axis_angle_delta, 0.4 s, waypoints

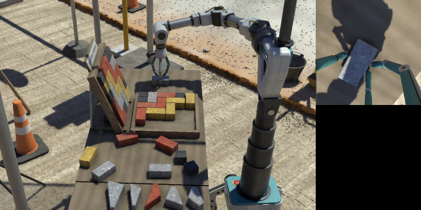R 519 -488 878, 0 0 -100, -7 -100 0, 50, tips 0 -65 200, 13 7 199, -13 8 200. Base. Camera 646 1798 2288, -4 -82 -58, -100 5 0

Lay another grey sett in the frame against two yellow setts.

position: 0.0 0.0 0.0; gripper: 1.7; thumb: 0.0 2.4 0.0; index: -1.3 -0.7 -0.3; middle: 1.3 -0.7 -0.4
base: 0.0 0.0 0.0
